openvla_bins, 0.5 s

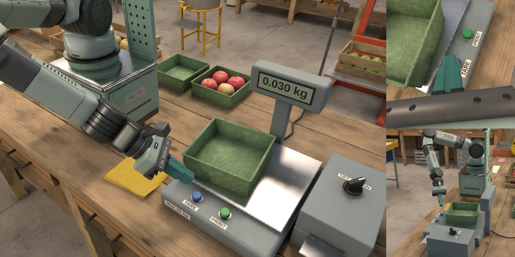R -15 112 682, 75 57 33, -13 62 -77, 0. Camera 572, -1 -78 -62

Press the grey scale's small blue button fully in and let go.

146 153 142 128 128 128 1
